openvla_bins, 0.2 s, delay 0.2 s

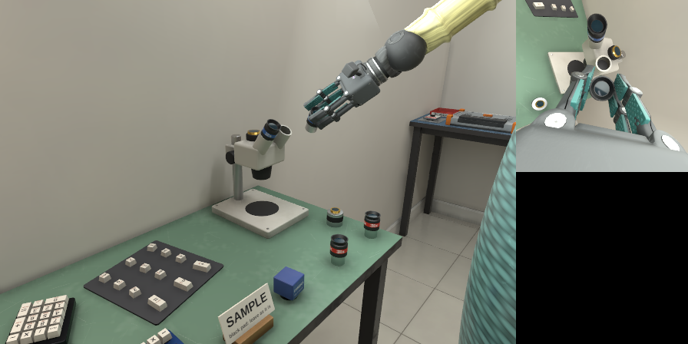R 146 -144 869, -74 51 44, -16 -77 62, 36. Camera 465, -2 -94 -35

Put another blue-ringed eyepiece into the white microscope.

115 128 124 127 122 130 51
